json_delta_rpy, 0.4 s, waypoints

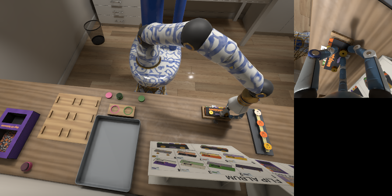R 360 464 54, 0 -1 -100, 99 -13 1, 30, tips 0 -23 146, 20 11 147, -20 11 146. Base. Camera 682 81 746, -47 -8 -88, -12 99 -2

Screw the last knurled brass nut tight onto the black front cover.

{"arm": {"position": {"x": 0.0, "y": -0.8, "z": 0.2}, "rotation": {"roll": 0.3, "pitch": 0.3, "yaw": 41.1}, "thumb": {"thumb_x": 0.0, "thumb_y": -0.1, "thumb_z": 0.0}, "index": {"index_x": 0.1, "index_y": 0.1, "index_z": 0.0}, "middle": {"middle_x": 1.3, "middle_y": 0.5, "middle_z": 0.1}}}
